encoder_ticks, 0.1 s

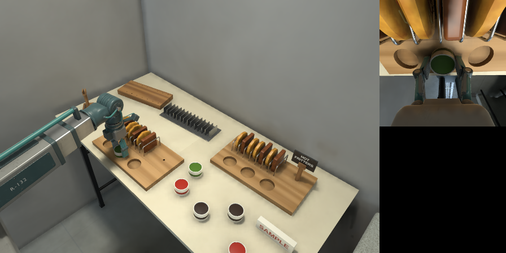R joints -10 93 50 50 0 -92 9, 600 98 819, 0 0 -100, 2 -100 0, 51. Torso joints 531. Base. Camera 224 -673 1636, 54 54 -65, 70 -71 0
1934,3102,50,50,2049,996,2148,51,531,0,0,2048

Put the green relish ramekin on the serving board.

1933,3101,49,49,2049,997,2148,63,531,0,0,2048
